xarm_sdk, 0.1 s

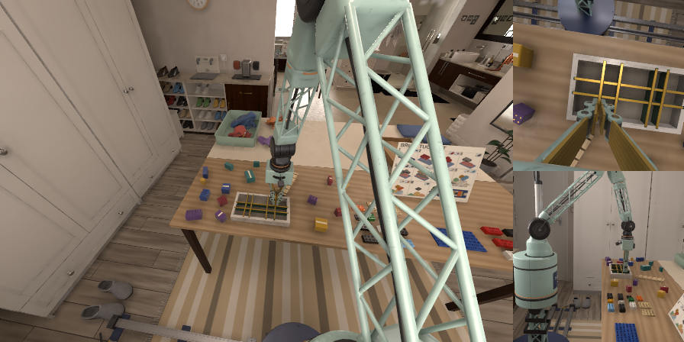R 642 196 52, 0 0 -100, 0 100 0, 4. Base. Camera 63 221 783, 73 10 -67, 13 -99 0
arm.set_servo_cartesian([642.3, 195.6, 52.4, 179.9, -0.3, -179.9])
arm.set_gripper_position(18)
base.move(0.0, 0.0, 0.0)

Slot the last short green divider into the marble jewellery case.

arm.set_servo_cartesian([642.3, 195.6, 46.4, 179.9, -0.1, -179.9])
arm.set_gripper_position(0)
